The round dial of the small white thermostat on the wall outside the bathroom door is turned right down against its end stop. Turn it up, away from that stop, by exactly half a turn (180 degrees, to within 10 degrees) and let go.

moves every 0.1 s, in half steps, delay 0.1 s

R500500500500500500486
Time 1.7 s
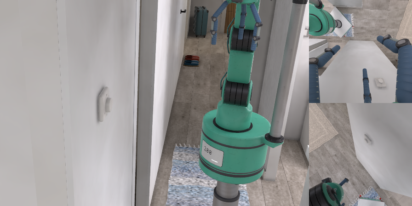C525 R567589566500600500561500421128e601548685

R494502497504496504500
R486506494511490508472
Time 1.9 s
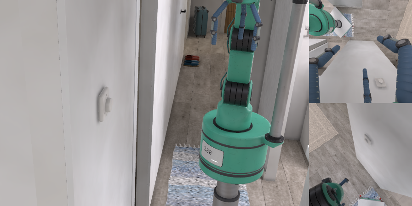C525 R567589566500600500561501421128e601548685

R473514487518484513500
R463520483524480515474
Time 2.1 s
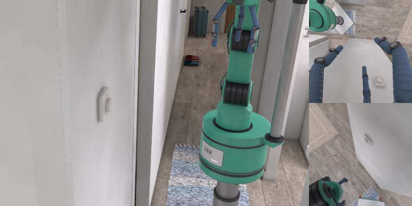C525 R565590565496600505565507424103e600548682

R456524479525478517500
R452526475526476520484
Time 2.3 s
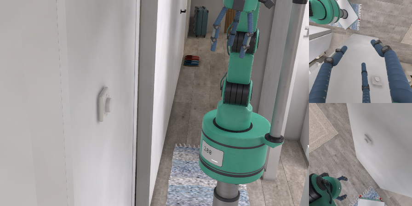C525 R560593563489598514570518431087e599550675

R449528475526476520500
R449528475526478520500
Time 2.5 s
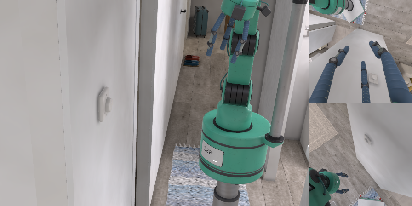C525 R555595560480596522574529440073e597551667

R449528472526478520500
R449528472526476520500
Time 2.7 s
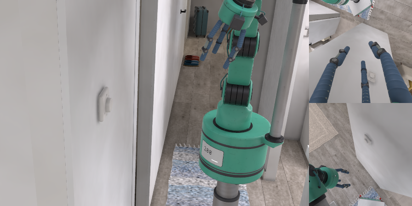C525 R549599557472591529577540450073e596554660

R449528472526476520500
R449528472526476520500
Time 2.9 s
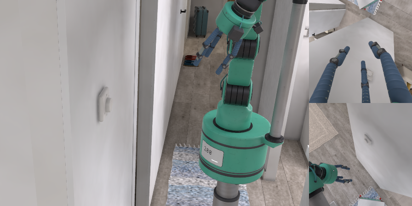C525 R542602554461585536578551464073e595557651

R449528469526476520500
R450528470526476520500
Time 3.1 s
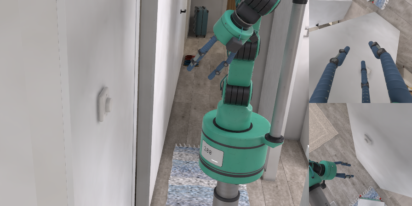C525 R536606550452578540577560476073e595560645

R450526470526476520500
R450526470526476520500
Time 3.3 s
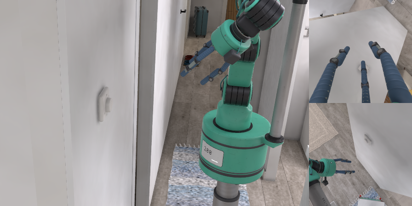C525 R532608548445572542575565486073e595561643

R449526469524476521500
R449526469524476521500
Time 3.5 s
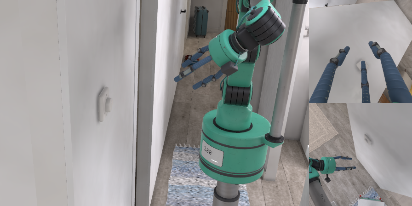C525 R527611544437564544571570499073e595563639

R449526472526476520500
R449526469526476520500
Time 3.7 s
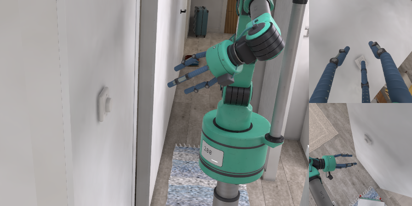C525 R521614541429555544565575512073e594565635

R448526470526474520500
R449526472526474520500
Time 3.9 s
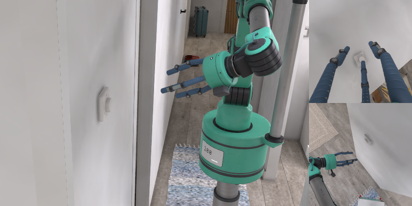C525 R515616538422546542558577525073e594567632

R446524472526474520500
R446524472526476520500
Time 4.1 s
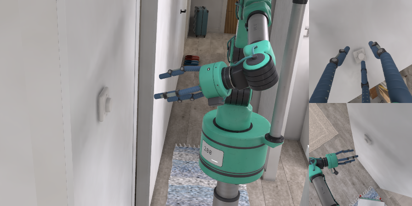C525 R509619535415536539550578538073e593569630

R446522475526476520500
R443520475524474518500
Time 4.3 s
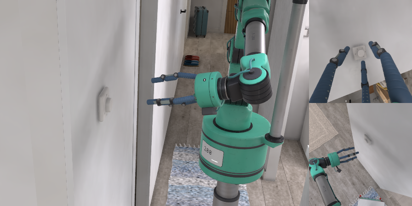C525 R502622531409523533538576552073e592571627

R442518479524474518500
R443516483524474518500
